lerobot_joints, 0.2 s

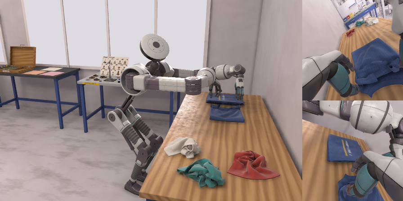R joints 126 2 -89 98 73 -62 34, 580 356 929, -1 -4 -100, 39 92 -4, 51, tips 22 23 153, 30 93 154, 6 94 154. L joints 97 62 -47 84 104 -80 -47, 777 418 928, 1 -3 -100, -43 90 -3, 50, tips 22 -23 153, 30 -93 155, 6 -93 155. Torso joints 321. Base. Camera 1130 -1802 1587, -46 83 -31, 87 48 0
{"right_j1.pos": 126.3, "right_j2.pos": 2.0, "right_j3.pos": -88.5, "right_j4.pos": 98.5, "right_j5.pos": 73.1, "right_j6.pos": -61.7, "right_j7.pos": 34.3, "right_grip.pos": 43, "right_thumb_x.pos": 21.6, "right_thumb_y.pos": 22.5, "right_thumb_z.pos": 153.2, "right_index_x.pos": 30.0, "right_index_y.pos": 93.5, "right_index_z.pos": 154.3, "right_middle_x.pos": 5.7, "right_middle_y.pos": 93.7, "right_middle_z.pos": 154.2, "left_j1.pos": 96.6, "left_j2.pos": 61.6, "left_j3.pos": -47.0, "left_j4.pos": 84.3, "left_j5.pos": 103.7, "left_j6.pos": -80.3, "left_j7.pos": -47.3, "left_grip.pos": 42, "left_thumb_x.pos": 21.7, "left_thumb_y.pos": -22.8, "left_thumb_z.pos": 153.2, "left_index_x.pos": 29.6, "left_index_y.pos": -93.3, "left_index_z.pos": 154.7, "left_middle_x.pos": 5.5, "left_middle_y.pos": -93.4, "left_middle_z.pos": 154.7, "t1.pos": 321.3, "forward.pos": 0.0, "left.pos": 0.0, "turn_left.pos": 0.0}

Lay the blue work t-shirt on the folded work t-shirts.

{"right_j1.pos": 126.9, "right_j2.pos": 2.4, "right_j3.pos": -88.9, "right_j4.pos": 100.7, "right_j5.pos": 69.0, "right_j6.pos": -63.3, "right_j7.pos": 43.1, "right_grip.pos": 43, "right_thumb_x.pos": 21.5, "right_thumb_y.pos": 22.1, "right_thumb_z.pos": 153.4, "right_index_x.pos": 30.2, "right_index_y.pos": 93.6, "right_index_z.pos": 154.2, "right_middle_x.pos": 5.7, "right_middle_y.pos": 93.7, "right_middle_z.pos": 154.1, "left_j1.pos": 97.2, "left_j2.pos": 61.8, "left_j3.pos": -47.4, "left_j4.pos": 85.1, "left_j5.pos": 101.9, "left_j6.pos": -79.8, "left_j7.pos": -44.5, "left_grip.pos": 42, "left_thumb_x.pos": 21.6, "left_thumb_y.pos": -23.0, "left_thumb_z.pos": 153.2, "left_index_x.pos": 29.6, "left_index_y.pos": -93.2, "left_index_z.pos": 154.7, "left_middle_x.pos": 5.5, "left_middle_y.pos": -93.3, "left_middle_z.pos": 154.7, "t1.pos": 320.5, "forward.pos": 0.0, "left.pos": 0.0, "turn_left.pos": 0.0}
